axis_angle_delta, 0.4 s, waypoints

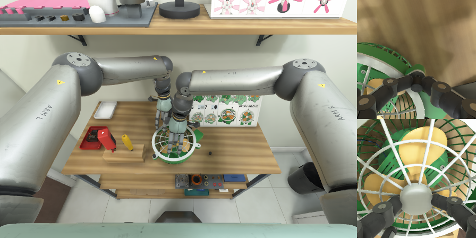R 493 20 121, -4 16 -99, -100 0 4, 32, tips 0 -26 144, 23 78 145, 0 24 145, -23 78 145. L 614 57 116, -11 -7 -99, 89 -45 -7, 8, tips 0 15 144, 23 -78 145, 0 -11 145, -23 -78 145. Base. Head 0 50. Camera 130 -1 696, 64 0 -77, 0 -100 0

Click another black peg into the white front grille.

right position: 0.0 0.0 -1.1; rotation: -0.94 -0.34 -0.02 0.3; gripper: 1.7; thumb: 0.0 3.1 -1.3; index: 0.0 0.0 0.0; middle: 0.0 -4.7 -2.6; ring: 0.0 0.1 -0.1
left position: 0.1 0.1 0.0; rotation: -0.49 0.78 -0.40 0.1; gripper: 0.0; thumb: 0.0 -1.1 -0.4; index: 0.0 0.0 0.0; middle: 0.0 1.7 -0.8; ring: 0.0 0.0 0.0
base: 0.0 0.0 0.0
